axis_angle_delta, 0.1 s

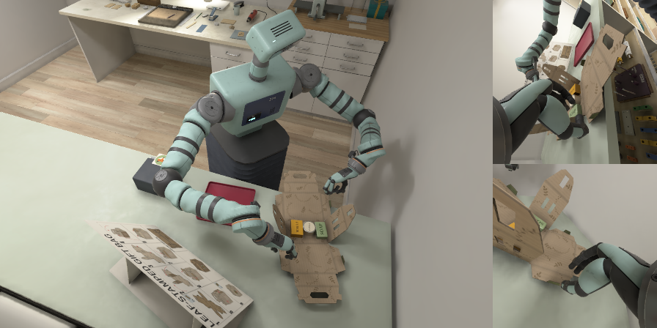R 615 -246 82, 4 8 -100, 74 66 8, 24, tips 13 21 104, 18 58 105, 3 58 105. L 533 45 67, 28 -26 -93, 22 95 -20, 14, tips 14 -21 91, 14 -58 91, 6 -37 62. Base. Camera 834 -521 872, -55 35 -76, 51 86 2

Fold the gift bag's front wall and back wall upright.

right position: 0.0 0.0 -0.1; rotation: -0.60 -0.06 -0.80 0.1; gripper: 2.4; thumb: 0.0 -0.1 0.0; index: 0.0 0.1 0.0; middle: 0.0 0.1 0.0
left position: 0.0 0.0 0.0; rotation: 0.47 -0.15 0.87 0.3; gripper: 1.3; thumb: 0.0 0.0 0.0; index: -0.1 -0.1 0.0; middle: 0.0 0.0 0.0
